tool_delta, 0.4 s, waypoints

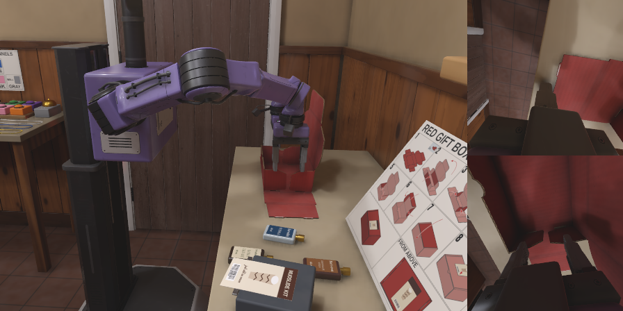R 163 383 974, 0 100 0, 100 0 -5, 66. L 176 444 1358, 1 100 0, -3 0 -100, 0. Base. Camera 1245, 1 34 94, 100 -2 0

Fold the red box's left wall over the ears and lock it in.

R498500509501500500501 L504508512500500501500 B500500500
